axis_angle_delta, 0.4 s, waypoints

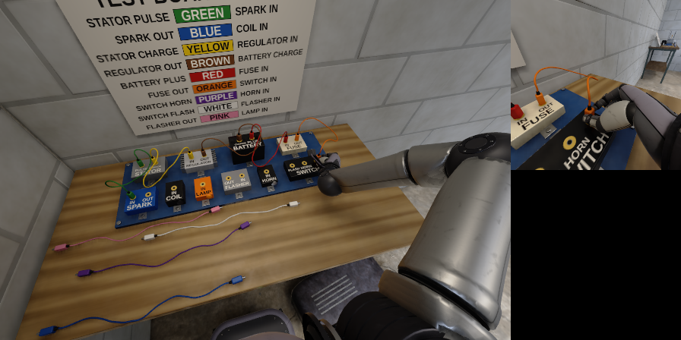R 548 -356 61, 75 16 -64, 25 -97 6, 1, tips 15 30 104, 13 51 105, 6 37 53, -8 36 47. Base. Head -14 52. Camera 123 -21 617, 60 -15 -78, -25 -97 0

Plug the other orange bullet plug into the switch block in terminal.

position: 0.0 0.1 -0.4; rotation: -0.47 -0.50 0.73 0.4; gripper: 0.1; thumb: -0.2 2.5 -1.2; index: 0.5 -2.6 -1.3; middle: 0.0 0.0 0.1; ring: 0.0 0.0 0.0
base: 0.0 0.0 0.0
